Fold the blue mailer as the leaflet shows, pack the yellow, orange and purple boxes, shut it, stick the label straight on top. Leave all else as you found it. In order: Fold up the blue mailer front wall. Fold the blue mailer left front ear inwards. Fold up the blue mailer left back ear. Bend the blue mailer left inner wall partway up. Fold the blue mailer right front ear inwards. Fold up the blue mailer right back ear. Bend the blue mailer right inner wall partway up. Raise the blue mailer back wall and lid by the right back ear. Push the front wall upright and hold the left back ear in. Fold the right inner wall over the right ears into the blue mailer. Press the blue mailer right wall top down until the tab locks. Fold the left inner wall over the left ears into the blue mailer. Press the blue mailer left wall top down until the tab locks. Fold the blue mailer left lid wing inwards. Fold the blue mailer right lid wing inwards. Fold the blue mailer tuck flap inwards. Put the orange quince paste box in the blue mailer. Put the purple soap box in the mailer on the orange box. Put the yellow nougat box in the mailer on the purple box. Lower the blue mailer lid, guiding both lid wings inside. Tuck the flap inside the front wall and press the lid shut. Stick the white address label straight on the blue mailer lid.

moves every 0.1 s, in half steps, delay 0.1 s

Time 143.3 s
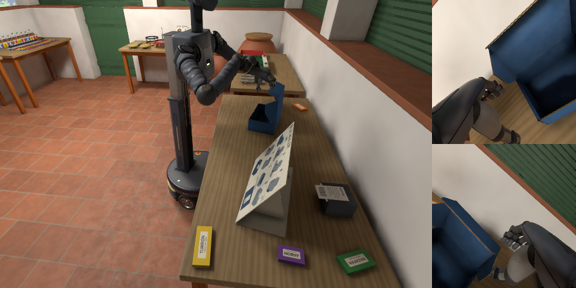C535 R568620564534594498594466494050t515514624i521579625m504580625r488580621l473581609e488605501 L586654634507600501407506536085t515504624i521404626m504403625r487403622l473406607e549632718

R484488460500496496500 L589520543498470499500e502492508
R483488462499496497500 L590524536498472499500
R485488463499498497500 L590528532498474499500
R486490464500498496500 L591530527498476499500
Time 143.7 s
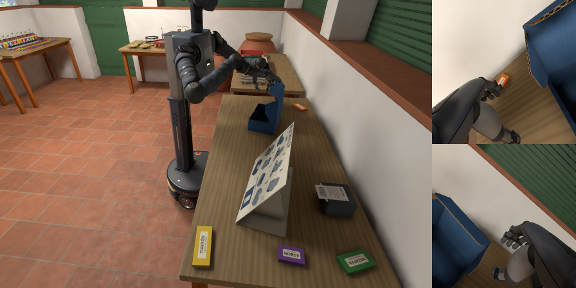C535 R565617555537593499593463497050t515514624i521579625m504580625r488580621l473581609e475601496 L606658643506600501401506514085t515504624i521404626m504403625r487403622l473406607e550629720

R486490464500496496500 L591532523498476499500
R486490464499496497500 L593534520500476500500
R486490464499498497500 L593534515499476502500
R486490464500498496500 L592536510499476502500
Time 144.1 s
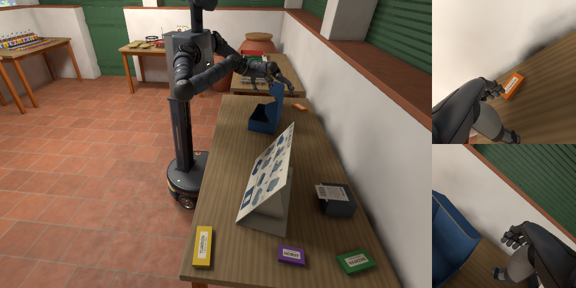C535 R562615547540592500592460499050t515514624i521579625m504580625r488580621l473581609e463597493 L626666648505600501400505495085t515504625i521404626m504403625r487403622l473406607e553631714

R485490463500496496500 L592538505499476502500
R483488462500496496500 L593538499499474502500e538488423
R482488459500496496500 L592538494499472502500
R485488463 L579532488499476502500
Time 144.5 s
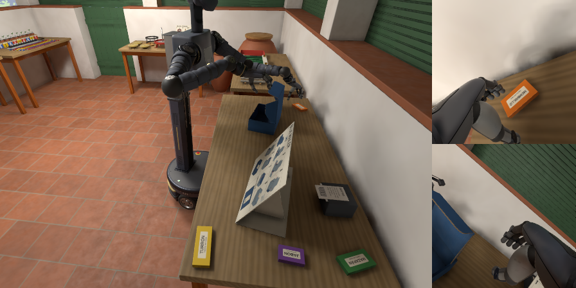C535 R558612539543590501590457501050t515514624i521579625m504580625r488580621l473581609e451592492 L647674649502600501403502476085t515504625i521404626m504403625r487403622l473406607e560630699

R488490470501498498500 L557526485499480502500
R492494482 L532514489499488502500
hold
L500500500501500498500
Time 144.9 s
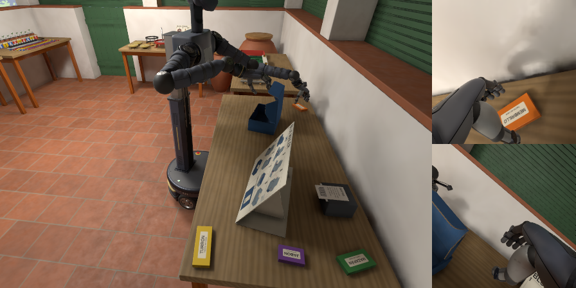C535 R556610533544590502590456503050t515514624i521579625m504580625r488580621l473581609e443587493 L658679647499600500407499464085t515504625i521404626m504403625r487403622l473406607e566625682

hold
hold
L499500497
L498498496
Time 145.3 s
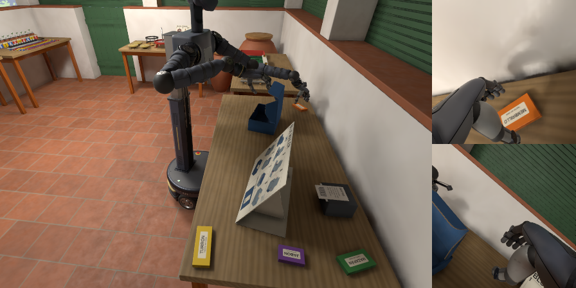C535 R556610534544590502590456502050t515514624i521579625m504580625r488580621l473581609e443587493 L658679647500600500407500464085t515504625i521404626m504403625r487403622l473406607e566625682

R497498501 L497498498
R496498502
hold
hold
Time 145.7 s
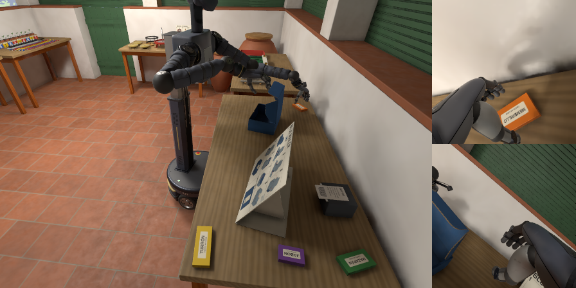C535 R556610534544590502590456502050t515514624i521579625m504580625r488580621l473581609e443587493 L657679647500600500407500464085t515504625i521404626m504403625r487403622l473406607e566625682

hold
L500528500t500499500r500502500l499498500
L499552502t501495501i500502500m500502500r500505500l499501500
L499552502t500497500m500503500r500503500
L500534500t500493500i500508500m500509500r500505500l500505502
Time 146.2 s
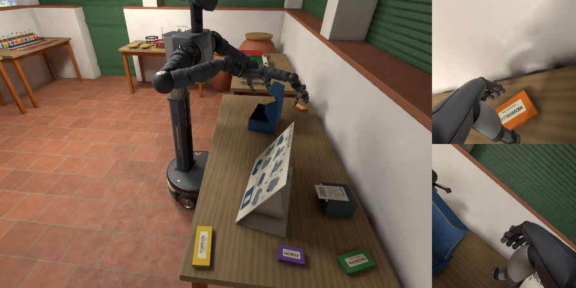C535 R556610534544590502590456502050t515514624i521579625m504580625r488580621l473581609e443587493 L657685647500600500407500464083t515502625i521404626m504404625r487406622l473406607e565626680

L499518502t500492499i500509500m500505500r500505500
L499508502t500497500i500503500m500505500r500505500l500504501
Lt500497500i500503500m500503500r500503500
Lt500497500i500501500m500502500
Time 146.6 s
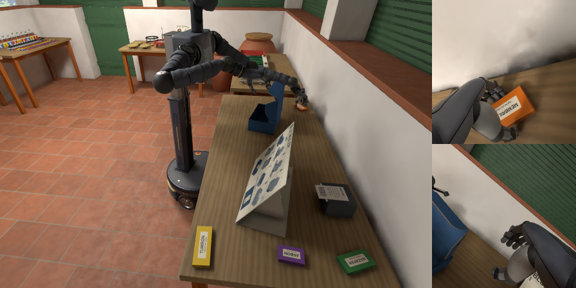C535 R556610534544590502590456502050t515514624i521579625m504580625r488580621l473581609e443587493 L657690647500600500407500464067t515494625i521413626m504411625r487412622l473411609e565627678

Lt500498500m500503500r500503500l500504500
Lt500496500i500504500m500505500r500505500l500506500
Lt500496500m500505500r500505500l500506500
Li500504500m500505500r500505500l500505500
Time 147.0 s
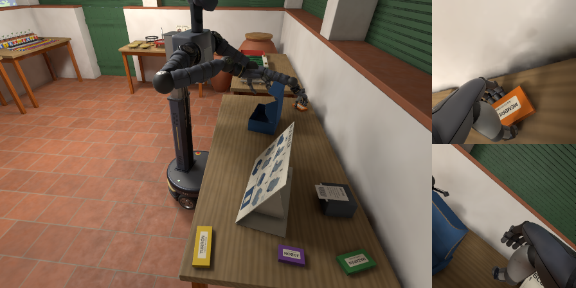C535 R556610534544590502590456502050t515514624i521579625m504580625r488580621l473581609e443587493 L657690647500600500407500464060t515491625i521416626m504416625r487417622l473417609e565627678

L500500500t500496500i500504500m500505500r500505500l500506500
Lt500501500i500504500m501500500r501500500l500506500
Li500505500m500499500r500499500l500505500
Lt500497500i500501500m500501500r500501500l500499500
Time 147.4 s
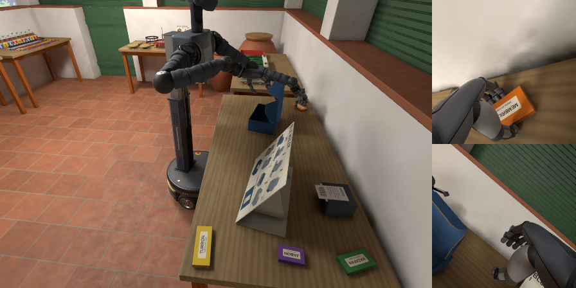C535 R556610534544590502590456502050t515514624i521579625m504580625r488580621l473581609e443587493 L657690647500600500407500464056t515490625i521420626m504419626r488419622l473425609e565627678

Lt500490499i500502499m500504499r500501500
Lt501485498i500504499m500505499r500502500
L500496500i500506499
L500478500t500486499i500508500m500506500r500502500l500501500
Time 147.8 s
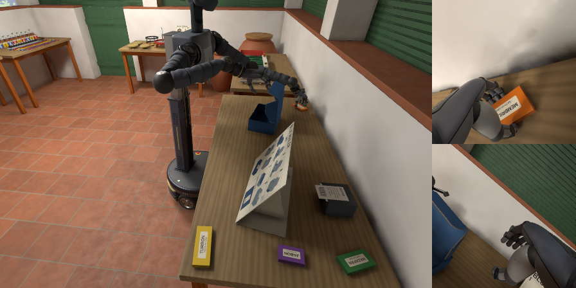C535 R556610534544590502590456502050t515514624i521579625m504580625r488580621l473581609e443587493 L657690647500600500407500464053t516488624i521419625m504420625r488420622l473423609e565627678

L494458499500502500500t500487499m500506499r500503500
L467448492499514502500i500508499
L436446486498524503500e482516578
L416446485497530505500
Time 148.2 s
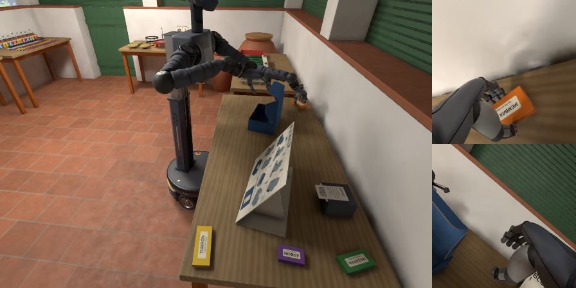C535 R556610534544590502590456502050t515514624i521579625m504580625r488580621l473581609e443587493 L652681646499600500404499470053t516488624i521421625m504421625r487421622l473424609e564628684

L407452489499532506500
L403458492500530504500
L400462493498530503500
L397466493497530505500
